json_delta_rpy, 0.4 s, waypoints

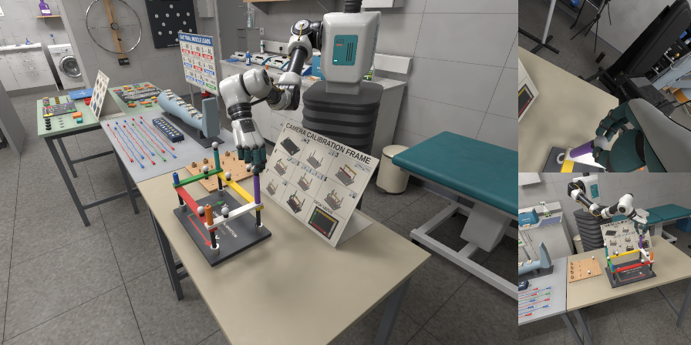R 650 -125 1066, 0 0 -100, 71 71 1, 14, tips 16 32 124, 24 61 125, 6 61 125, -10 43 56, -22 41 51. Base. Camera 1278 183 1466, -77 -37 -52, -41 91 -4

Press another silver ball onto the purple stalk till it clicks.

{"arm": {"position": {"x": -0.4, "y": -0.2, "z": -10.0}, "rotation": {"roll": 0.0, "pitch": 0.2, "yaw": 0.0}, "grip": 0.00, "thumb": {"thumb_x": 2.2, "thumb_y": 29.5, "thumb_z": -12.8}, "index": {"index_x": -3.0, "index_y": -15.9, "index_z": -5.8}, "middle": {"middle_x": -0.6, "middle_y": -14.7, "middle_z": -7.0}, "ring": {"ring_x": 0.3, "ring_y": -0.1, "ring_z": 0.5}, "little": {"little_x": 0.5, "little_y": 0.2, "little_z": 0.3}}, "base": {"forward": -0.1, "left": 0.0, "turn_left": 0.0}}
